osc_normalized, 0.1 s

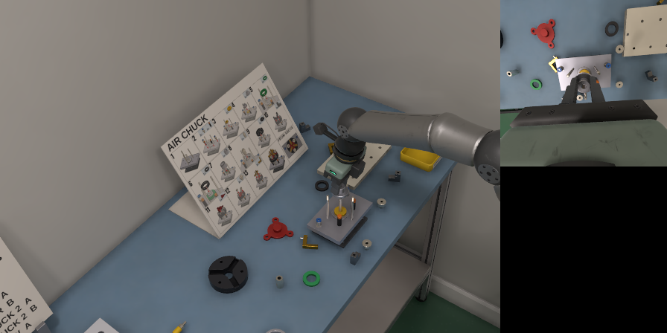R 631 150 153, 16 6 -99, 34 -94 0, 23. Base. Camera -197 790 1256, 64 -31 -70, -51 -85 -9

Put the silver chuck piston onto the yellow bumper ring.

[-0.004, -0.002, -0.021, 0.000, 0.000, 0.000, 0.78, 0.000, 0.000, 0.000]
